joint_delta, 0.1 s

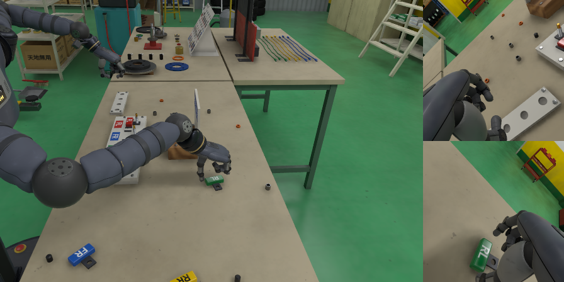R joints 67 37 -73 79 47 -56 41, 690 -194 35, 6 1 -100, 99 12 6, 45, tips 15 6 125, 15 88 126, 6 44 74, -10 40 66, -21 39 60. L joints 67 107 -76 126 86 -39 7, 401 420 123, 5 -2 -100, -96 26 -6, 14, tips 18 -26 106, 18 -67 108, 6 -44 74, -10 -40 66, -21 -39 59. Torso joints 653. Base. Camera 475 -925 621, 22 82 -52, 97 -24 3

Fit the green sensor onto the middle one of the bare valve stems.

R489495498494488510507501t500500500i500500500m500500500r500500500l500500499 L500500500501500500500501t500501501i500501500m500500500l500500499 B500500500
